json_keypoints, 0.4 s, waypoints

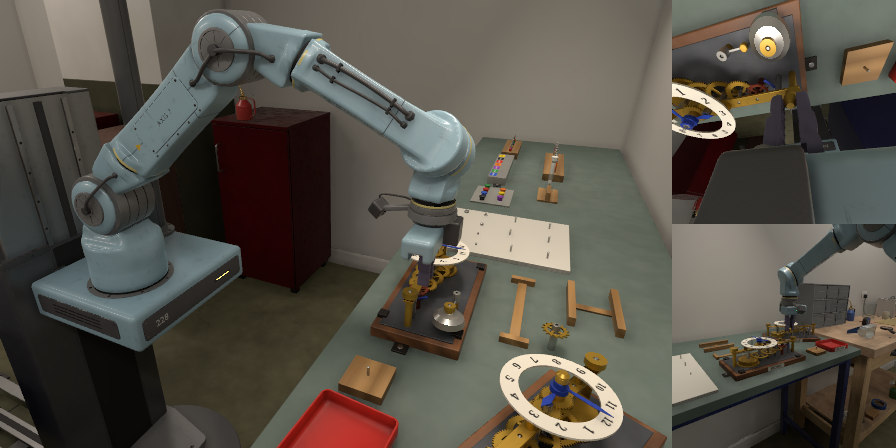R 664 50 123, 1 -1 -100, -1 -100 1, 13. Base. Camera 781 -530 461, -39 83 -41, 91 42 0
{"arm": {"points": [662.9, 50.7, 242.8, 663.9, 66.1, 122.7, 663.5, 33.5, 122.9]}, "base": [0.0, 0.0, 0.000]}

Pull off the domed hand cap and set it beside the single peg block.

{"arm": {"points": [673.5, -33.6, 184.7, 674.5, -24.8, 64.6, 674.2, -44.8, 64.9]}}
